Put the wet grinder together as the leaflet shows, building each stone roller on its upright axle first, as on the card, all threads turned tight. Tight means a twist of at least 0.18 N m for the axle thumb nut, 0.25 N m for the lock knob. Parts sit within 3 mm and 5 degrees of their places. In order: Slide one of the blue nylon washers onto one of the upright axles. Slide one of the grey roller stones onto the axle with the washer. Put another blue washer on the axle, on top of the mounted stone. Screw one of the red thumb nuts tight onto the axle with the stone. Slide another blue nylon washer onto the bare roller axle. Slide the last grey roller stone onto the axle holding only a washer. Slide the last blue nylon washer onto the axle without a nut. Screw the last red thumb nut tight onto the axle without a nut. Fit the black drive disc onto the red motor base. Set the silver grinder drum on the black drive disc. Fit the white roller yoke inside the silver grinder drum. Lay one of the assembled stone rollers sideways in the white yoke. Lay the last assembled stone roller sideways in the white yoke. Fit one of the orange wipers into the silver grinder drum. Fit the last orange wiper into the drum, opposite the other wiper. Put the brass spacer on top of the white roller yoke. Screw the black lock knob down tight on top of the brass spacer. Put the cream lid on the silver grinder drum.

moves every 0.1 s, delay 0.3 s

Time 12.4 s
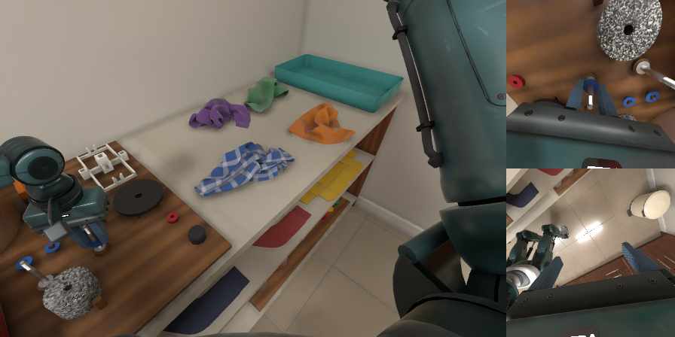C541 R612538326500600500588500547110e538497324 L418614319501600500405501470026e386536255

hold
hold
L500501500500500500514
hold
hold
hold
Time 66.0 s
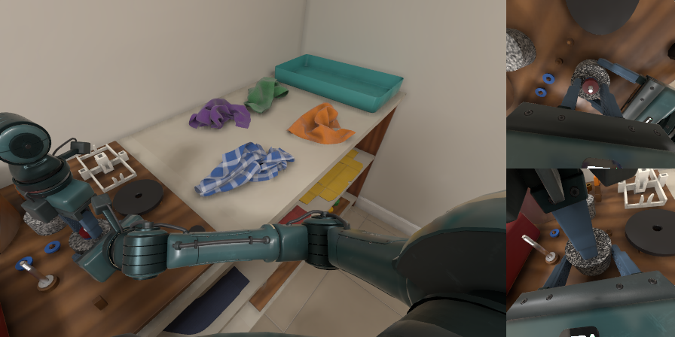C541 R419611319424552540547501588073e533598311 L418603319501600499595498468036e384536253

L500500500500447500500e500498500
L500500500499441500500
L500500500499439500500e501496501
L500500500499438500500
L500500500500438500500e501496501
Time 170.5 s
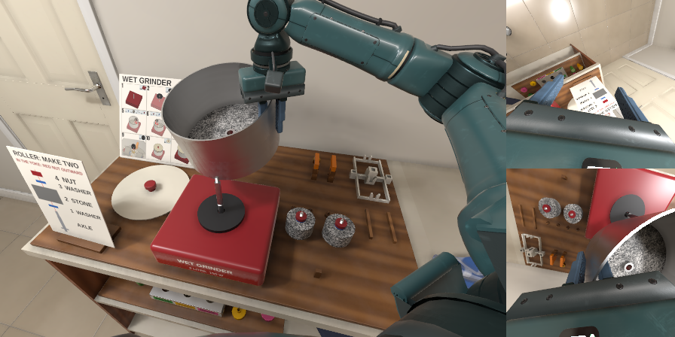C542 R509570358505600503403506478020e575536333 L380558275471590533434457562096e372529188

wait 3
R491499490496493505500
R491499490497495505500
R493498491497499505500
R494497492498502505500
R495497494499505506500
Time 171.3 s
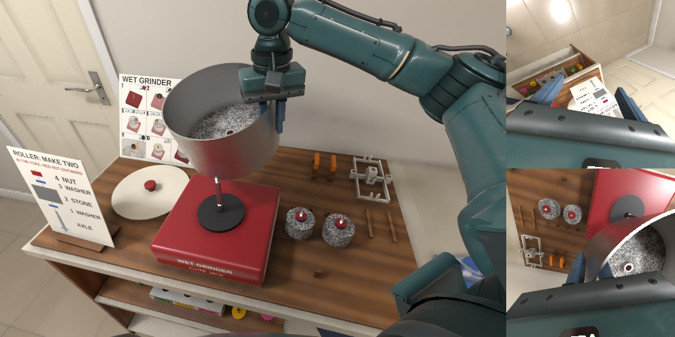C542 R509570358505600502402505480020e575537333 L380558275471590533434457562096e372529188

R495496496500506506500
R496495497501508506500
R496494497501508505500
R497493498501509506500
R497493498501509506500
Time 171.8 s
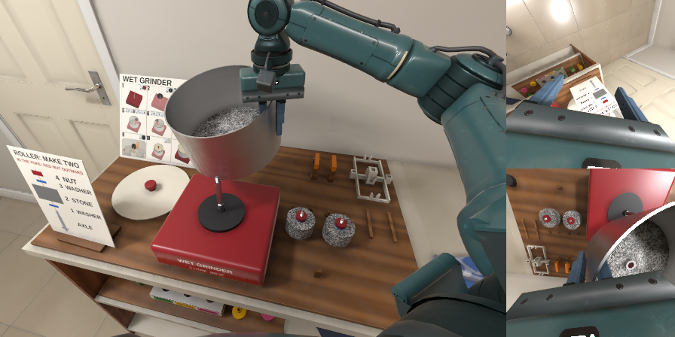C542 R509571358505600499400505494018e575537333 L380558275471590533434457562096e373529189

R498492498502509506500
R498491498502509506500
R498491499502509507500e510497496
R498491500502509507500
R498490500502510507500
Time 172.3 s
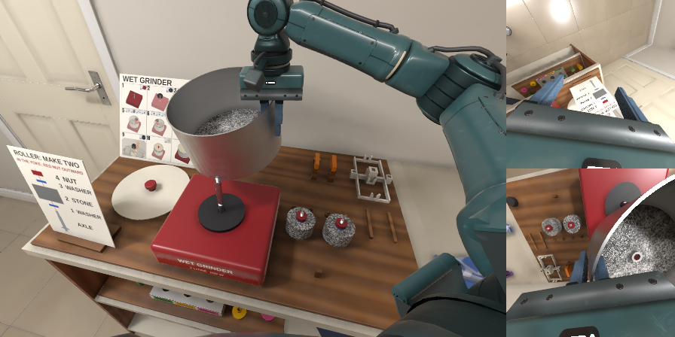C542 R510571358506600498401506516012e574537333 L380558275471590533434457562096e373529189

R498490499502510506500
R499490500502508507500
R499490501502506507500
R499489504
R499489505
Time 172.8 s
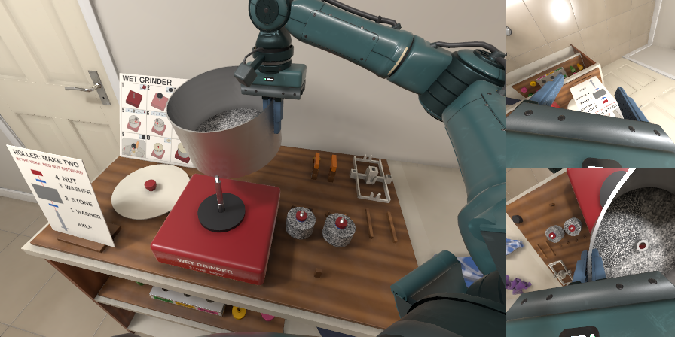C542 R510570359506600498407506536006e575536333 L380557275471590533434457562096e373529189

R498490506503500507500e508499497
R499491505e510496496
R499492503505501506500e510495496
Re510497496
hold
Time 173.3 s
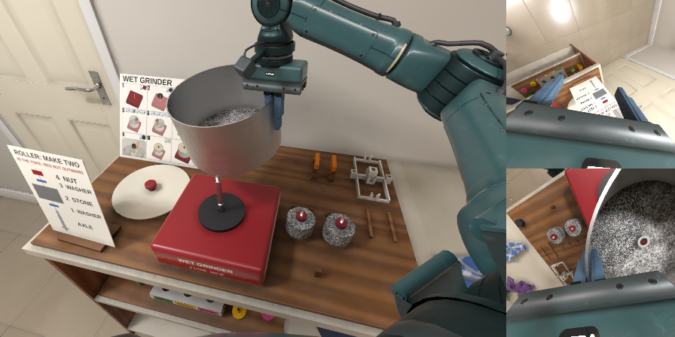C541 R511569361505600495408507540004e574536333 L380558275471590533434457562096e373529189

hold
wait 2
R498492500
R498491499
hold
hold
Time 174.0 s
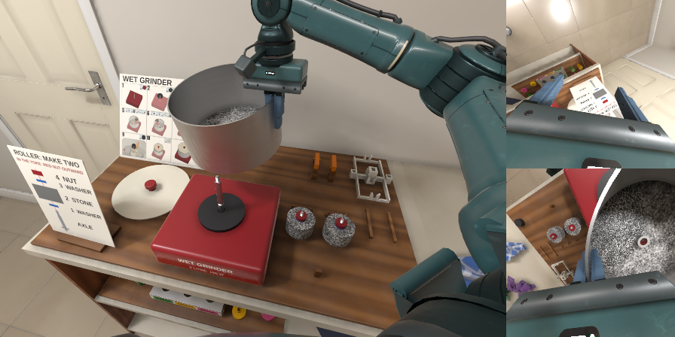C541 R511569362505600496409507540004e574534333 L380557275471590533434457562096e373529189

hold
R498492501503500508500
R498490501502500509500
R497487502502500513500
R497484502501501516500
R497483501500501517500
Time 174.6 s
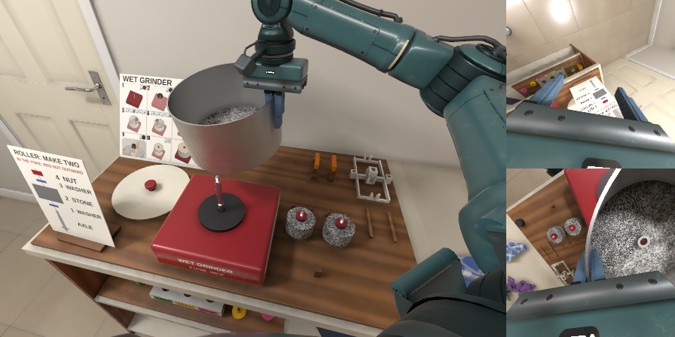C541 R511568361505600496409506540004e575534333 L380557275471590533434457562096e373529189

R496484498500501515500
R494487489500503512500
R491489480501505511500
R488491470503507510500
R487493464504509509500
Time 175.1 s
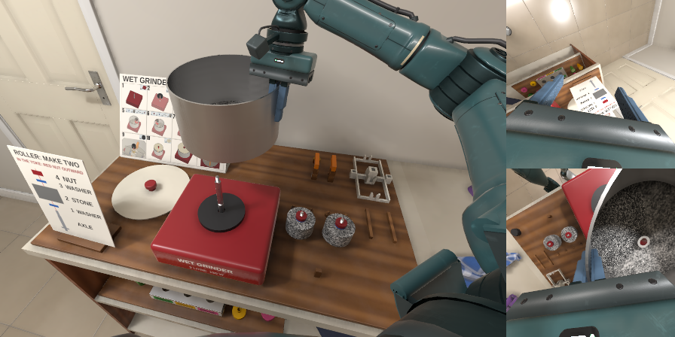C541 R511564362490599489409495542004e578535332 L380557275471590533434457562096e373529189

R486494462503510508500e506498496
R486494462503510507500e502496497
R486495462504510507500e501495499
R487495463504509507500e501495499 Le501500501
R489497467504508507500e500495499
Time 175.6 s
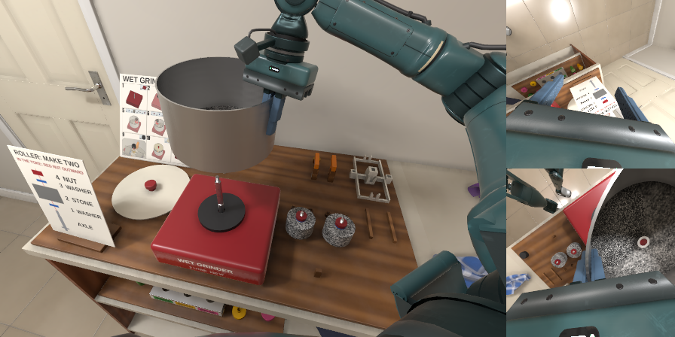C541 R506564347484598489417492555005e582536330 L380558275471590533434457562096e373529189

R491501474505507507500e499499500 Le501505501
R494504486e501499499
R497509495e503503499 Le501504501
R499505500505501506500e502499499 Le501502501
R500502501e503501498 Le501504501
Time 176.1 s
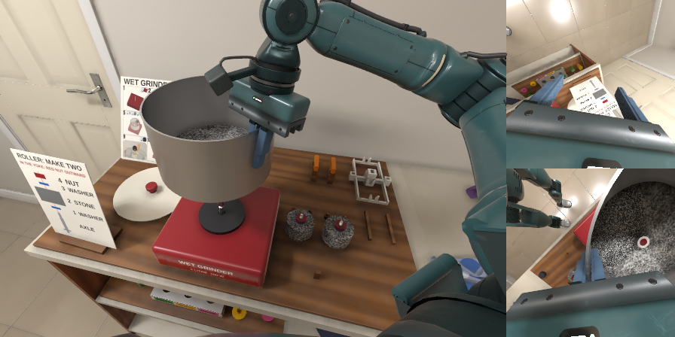C541 R500567328482598491427493568005e581537331 L380559276471590533434456562096e373530189

R499495501e501495499
R499494501e502495499
Re501494499
R499494501507500506500
hold
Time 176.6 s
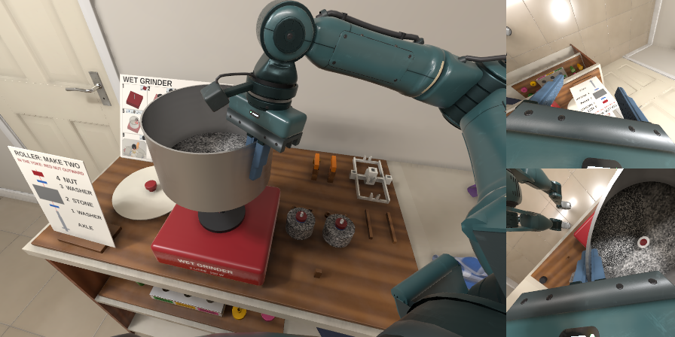C541 R499571326482598491429493570005e582538330 L380558275471590533434457562096e373529189

hold
hold
hold
R499493501507500506500
R498493502e498494500
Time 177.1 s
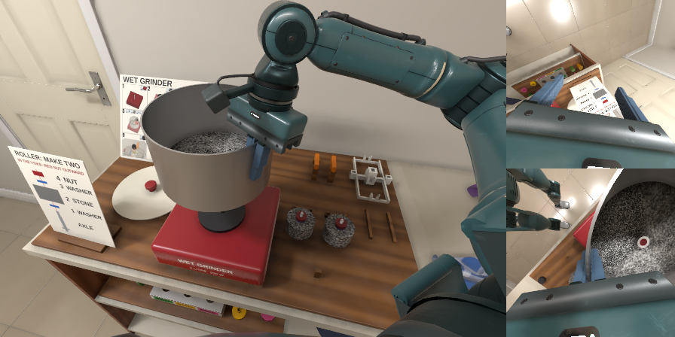C541 R499571327481598492429492569005e582538330 L380558275471590533434457562096e373529189

R497492502e497494501
Re498494501
hold
hold
R499495500505500505500
R499499499504500504500
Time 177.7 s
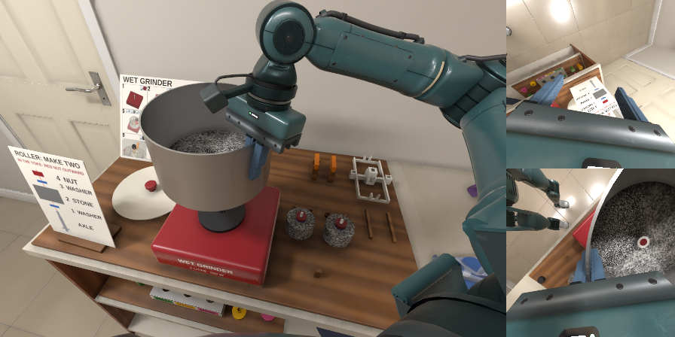C541 R499571327482598493428492569005e582537331 L380558275471590533434457562096e373529189

R499503498503500503500
R499505499503500503500
R499505500
R499505501
R499504501e501501500
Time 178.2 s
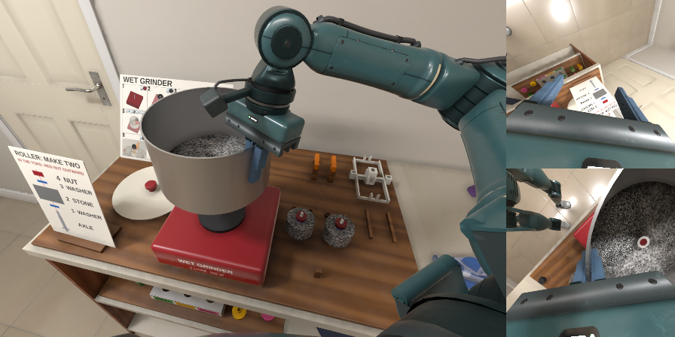C541 R499573326483598490428494569005e581538331 L380558275471590533434457562096e373529189

R499503501e500500500
R499501501e500498500
R500499501e502498499
R500498501e501497500
Re500497500
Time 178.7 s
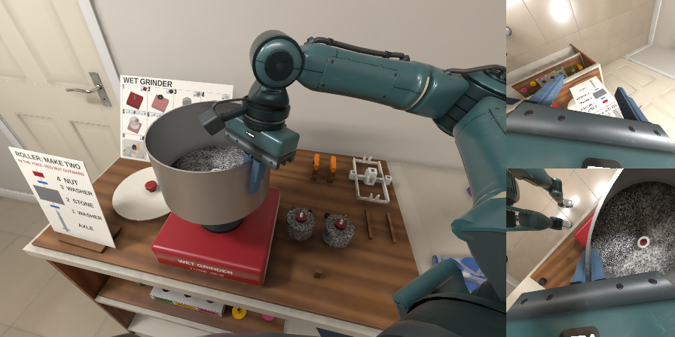C541 R498580326485598489428496569005e581541331 L380558275471590533434457562096e373529189

R499496501504500505500
hold
hold
R499497502
R499502502
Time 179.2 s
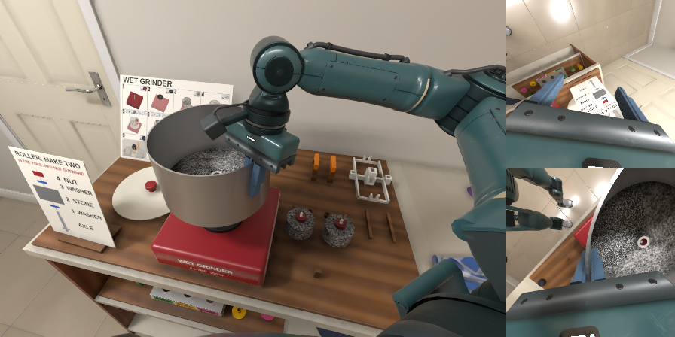C541 R499581326485598489428497570005e581541331 L380558275471590533434457562096e373529189

R498511502
R498517502
R498523502
R498524502
R498524502e500508499
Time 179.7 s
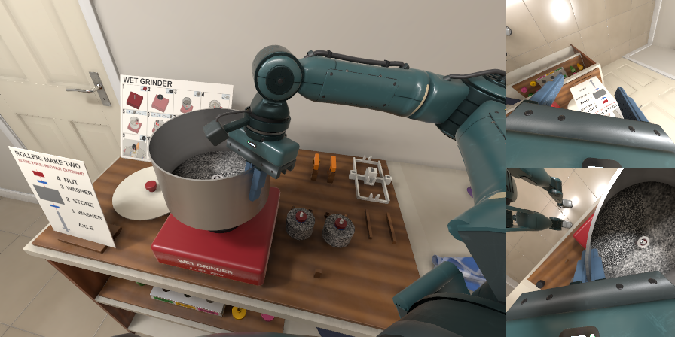C541 R499585326484598489428496569005e582543331 L380558275471590533434457562096e373529189

R498522502e500506499 Le499500501
R499517502e501507499
R499509502e502503497 Le499496500
R499504502e501503498
R498497502e500499499 Le498496499
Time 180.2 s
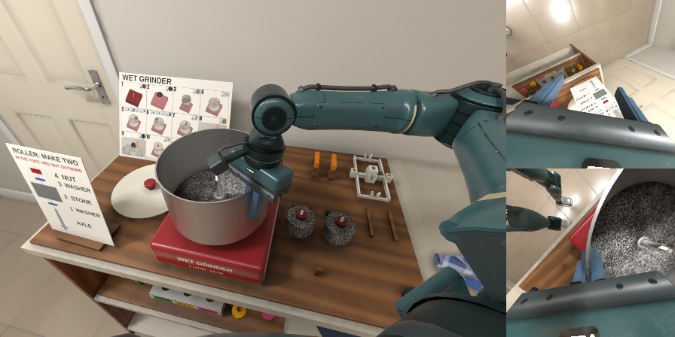C541 R498599326485598489428497569005e582547330 L380557275471590532434457562096e373529189

R499497502e501501499
Re500499499 Le499495500
Le499497500
Re500499499
Re499502499
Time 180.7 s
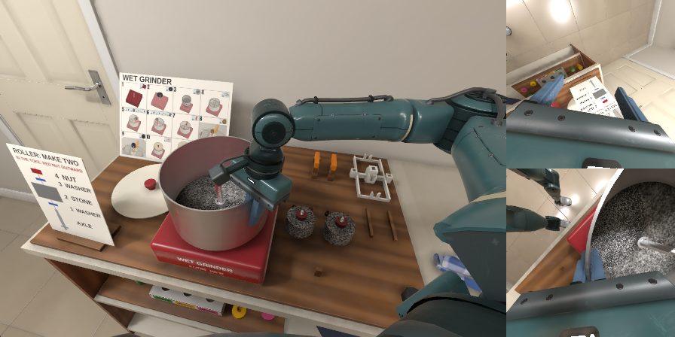C541 R498602326485598489428496570005e582548330 L380556276471590533434456562096e373528190

Re498506500
Re498506500
R498501502500500500521e498505500
hold
hold
